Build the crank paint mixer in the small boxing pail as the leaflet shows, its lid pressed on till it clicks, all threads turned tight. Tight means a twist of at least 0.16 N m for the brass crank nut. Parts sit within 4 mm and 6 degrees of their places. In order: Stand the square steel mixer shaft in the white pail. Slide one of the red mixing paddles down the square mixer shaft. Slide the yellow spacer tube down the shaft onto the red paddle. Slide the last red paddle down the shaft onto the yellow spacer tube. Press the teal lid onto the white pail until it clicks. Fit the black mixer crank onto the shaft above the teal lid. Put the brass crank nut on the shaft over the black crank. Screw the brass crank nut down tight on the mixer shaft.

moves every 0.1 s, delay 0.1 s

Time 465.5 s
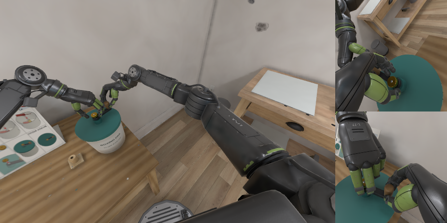C546 R425596355464584459413485547015t515533623i524563625m507562624r490543556l478541551e527563322 L415596339500600500405500469038t515479624i524427625m506427625r490459564l478460558e382565263

Lt500495500i500505500m500506500r500501502
L500499500500501500500t500489500i500511500m500512500
L499500502500502500500t500489500i500511500m500512500
L500499501500502501500t500498499i499500500m500501499
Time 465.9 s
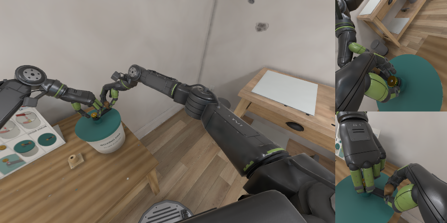C546 R425596355464584459413485547015t515533623i524563625m507562624r490543556l478541551e527563322 L415596340501600500405501470022t515472624i524436625m507434626r490460566l479461559e382565264

L501499500500502501500t501487495i499502498m499505496r500500498l500499498
L501500499500502500500t502473489i498509496m499512493r500500497l500500497
Rt501532486i497481493m499487495 L501499499500503500500t503467485i498516494m499518492l501500497
L501498499500508500500t502472488i498514495m499516493r500500497l501499497
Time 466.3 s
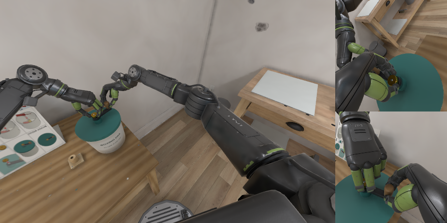C546 R425596355464584459413485547015t515533623i524563625m507562624r490543556l478541551e527563322 L414596340500600500404500473019t516468623i524435624m506433625r490460564l479461557e383565264

L502498500501512500500t501477491i498512496m500516494r500500497l501499498
L502498500501514500500t501474489i498513496m500518493l500500498
Rt501530486i497482493m499488495 L501498500500514500500t501470487i498515495m500519492r500500497l500500498
L501498499500514501500t500468486i498516495l500500498
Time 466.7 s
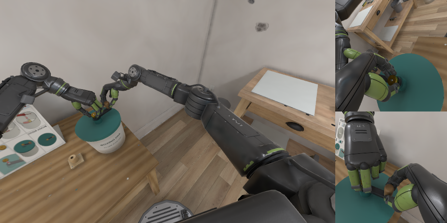C546 R425596355464584459413485547015t515532624i523563625m507562624r490543556l478541551e527563322 L414596340501600500400501493018t518468623i524437624m506434625r490460561l479460554e386564270

Rt500529488i498483494m499489496 L502498499500514501500t500468485r500499497l500499498
L502498499500509500500i497514495l500499498
Lr500499498
hold
